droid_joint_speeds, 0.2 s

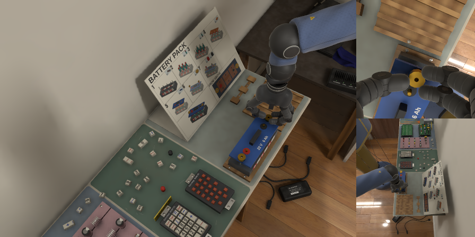R joints 105 60 -122 119 -70 -3 -66, 620 -386 98, 0 1 -100, -84 -54 -1, 14, tips 0 -20 158, 15 17 161, -15 15 160. Torso joints 759. Base. Camera 263 183 1092, 47 -28 -83, -62 -78 -9

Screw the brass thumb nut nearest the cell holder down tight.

[-0.09, 0.04, 0.12, -0.01, -0.06, -0.02, 1.81, 1.00, 0.000, 0.000, 0.000, 0.000, 0.000, 0.000, 0.000, 0.000, 0.000, 0.001, 0.000, 0.000, 0.00]
